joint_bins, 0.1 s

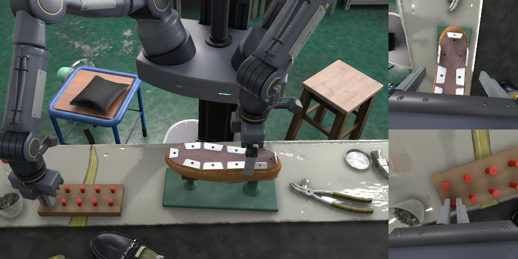R joints 18 61 6 67 -32 51 5, 585 -325 37, 0 0 -100, 0 100 0, 11. L joints -8 30 4 111 -30 47 -45, 420 153 183, 0 0 -100, 98 19 0, 110. Torso joints 477. Base. Camera 1009 159 886, -66 -15 -74, -23 97 0

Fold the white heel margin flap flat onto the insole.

128 128 128 128 128 128 128 0 132 132 127 125 127 126 124 255 128 128 128 128
